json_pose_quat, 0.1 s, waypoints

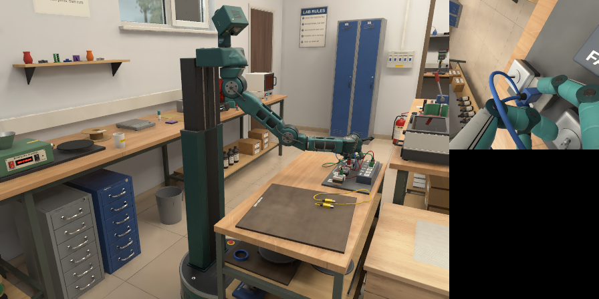R 569 376 64, -4 74 -67, -2 -67 -74, 38, tips 0 28 112, 23 13 150, -23 13 150. Base. Camera 861 -1283 593, -52 80 -30, 84 54 -2
{"arm": {"position": [0.569, 0.376, 0.064], "rotation": [0.406, -0.914, 0.004, 0.021], "gripper": 0.038, "thumb": [0.000, 0.028, 0.112], "index": [0.023, 0.013, 0.150], "middle": [-0.023, 0.013, 0.150]}, "base": [0.000, 0.000, 0.000]}

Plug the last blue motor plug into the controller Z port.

{"arm": {"rotation": [0.402, -0.915, 0.008, 0.028], "gripper": 0.033, "thumb": [0.000, 0.028, 0.111], "index": [0.020, 0.012, 0.152], "middle": [-0.019, 0.011, 0.152]}}
